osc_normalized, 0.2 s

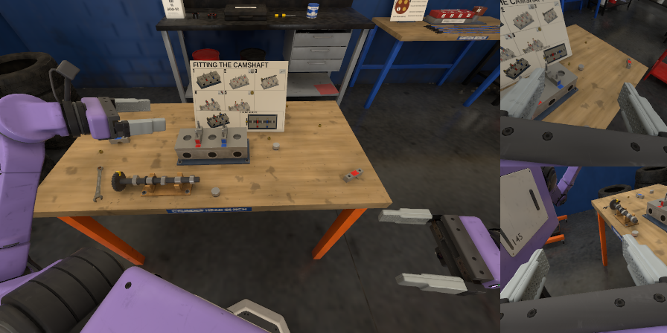R 319 -159 279, -23 96 -17, 97 23 1, 94. L 407 392 339, 80 -50 -33, -52 -86 4, 94. Base. Head 22 50. Camera 122 28 618, 60 24 -76, 37 -93 0

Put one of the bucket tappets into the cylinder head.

[0.000, 0.000, 0.000, 0.000, 0.000, 0.000, -1.00, 0.240, 0.065, -0.086, 0.055, 0.084, 0.013, -1.00, 0.000, 0.000, 0.000, 0.000, 0.000]
